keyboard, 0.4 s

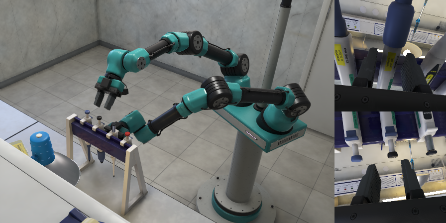R -216 748 1106, -31 67 -68, 91 0 -41, 35. L -218 917 1082, -58 0 -82, 82 0 -58, 40. Camera 1118, 2 57 82, 100 -4 0

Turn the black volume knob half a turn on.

R> d11 r20 w65 i9 e1 l4 z58 L> d37 f3 w52 z42
